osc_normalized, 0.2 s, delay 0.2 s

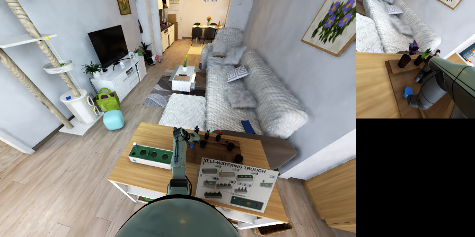R 711 -121 73, 2 -4 -100, 44 -90 4, 28, tips 20 23 148, 20 89 150, 8 52 89, -14 49 80. Base. Camera 137 0 931, 71 0 -70, 0 -100 0

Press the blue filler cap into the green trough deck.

[-0.001, -0.006, -0.083, 0.000, 0.001, -0.014, 0.51, 0.000, 0.000, 0.000, 0.000, 0.000, 0.000, 0.000, 0.000, 0.000, 0.000, 0.000, 0.000, 0.000, 0.000, 0.000]
